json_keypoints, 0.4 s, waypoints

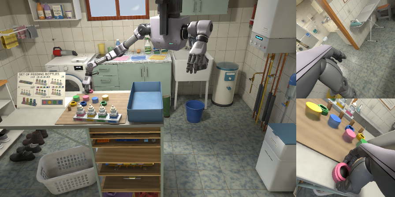R 416 -632 23, 0 0 -100, 94 34 0, 48, tips 15 14 124, 23 77 125, 5 76 125, -11 40 63, -27 37 57. L 593 425 471, 0 0 -100, -100 0 0, 96, tips 15 12 123, 26 -105 124, 5 -106 125, -16 -106 122, -40 -102 103. Base. Camera 1638 766 851, -75 -46 -47, -51 86 -3
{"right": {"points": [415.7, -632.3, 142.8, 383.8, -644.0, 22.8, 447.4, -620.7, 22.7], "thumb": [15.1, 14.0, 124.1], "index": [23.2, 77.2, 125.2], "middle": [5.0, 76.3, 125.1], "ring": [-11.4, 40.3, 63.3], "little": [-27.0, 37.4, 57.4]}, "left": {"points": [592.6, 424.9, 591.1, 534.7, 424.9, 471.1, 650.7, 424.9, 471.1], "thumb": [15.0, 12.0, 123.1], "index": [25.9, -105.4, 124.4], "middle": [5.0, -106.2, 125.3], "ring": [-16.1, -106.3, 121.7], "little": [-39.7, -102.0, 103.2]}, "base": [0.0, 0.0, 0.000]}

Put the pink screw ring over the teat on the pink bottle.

{"right": {"points": [421.1, -620.6, 207.9, 396.1, -629.5, 88.0, 445.9, -612.2, 87.9], "thumb": [16.1, 37.0, 120.1], "index": [22.2, 66.2, 123.2], "middle": [5.0, 64.3, 122.1], "ring": [-11.4, 40.3, 58.6], "little": [-27.0, 37.4, 54.5]}, "left": {"points": [592.6, 424.8, 591.2, 534.6, 424.8, 471.2, 650.6, 424.8, 471.2], "thumb": [15.0, 11.9, 123.1]}, "base": [-0.1, -0.1, 0.000]}
